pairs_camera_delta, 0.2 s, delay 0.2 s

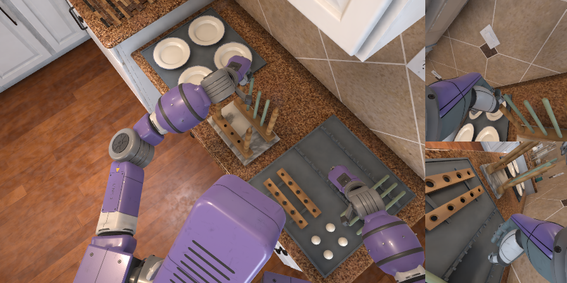R 448 135 1001, 51 14 85, -56 -69 45, 22, tips 15 28 125, 23 66 126, 6 65 125, -10 40 66. L 97 -199 933, 16 17 97, -37 92 -10, 0, tips 35 -65 102, 20 -42 63, 6 -40 65, -10 -38 59. Base. Camera 1118, -5 -33 -94

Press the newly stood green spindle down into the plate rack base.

R: position x=+85 y=+38 z=+7 rotation rx=-13.2 ry=-10.6 rz=+7.3 thumb thumb_x=+0 thumb_y=+0 thumb_z=+0 middle middle_x=+0 middle_y=-1 middle_z=+0 ring ring_x=+0 ring_y=+0 ring_z=+0 | L: position x=+28 y=-3 z=+2 rotation rx=+0.4 ry=-2.9 rz=-0.7 thumb thumb_x=+0 thumb_y=-1 thumb_z=-1 index index_x=+0 index_y=+1 index_z=+1 middle middle_x=+0 middle_y=+0 middle_z=+0 ring ring_x=+0 ring_y=+0 ring_z=+1 | base forward=+0 left=+0 turn_left=+0.0
